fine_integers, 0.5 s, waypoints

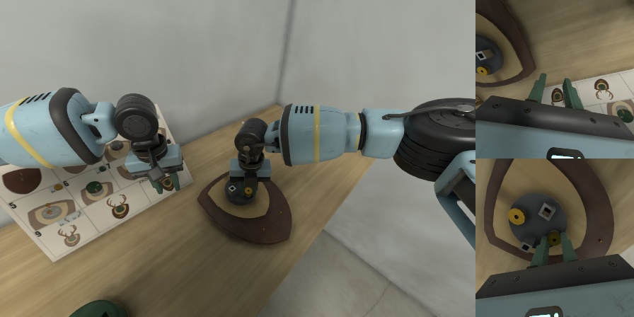R 505 -34 929, 0 0 -100, -2 -100 0, 24. L 463 187 1003, 0 0 -100, -24 97 -1, 34. Base. Head 0 42. Camera 174 0 1367, 74 0 -67, 0 -100 0
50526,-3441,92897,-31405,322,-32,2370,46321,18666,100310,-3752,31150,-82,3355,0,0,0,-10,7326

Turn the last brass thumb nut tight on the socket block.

50796,-3240,92786,-26392,17162,-49,1876,46347,18665,100299,-3753,31152,-81,3355,-9,-1,-1,-3,7325
